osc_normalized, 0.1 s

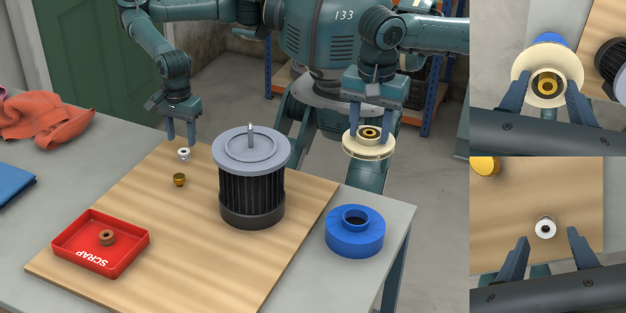R 395 -249 76, 0 0 -100, 1 -100 0, 51. L 497 254 300, 0 0 -100, 0 -100 0, 47. Base. Camera 1435 504 936, -70 -41 -59, -48 88 -3

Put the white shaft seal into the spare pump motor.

[-0.002, -0.001, -0.013, 0.000, 0.000, 0.000, 0.08, 0.000, 0.000, 0.000, 0.000, 0.000, 0.000, 0.31, 0.000, 0.000, 0.000]
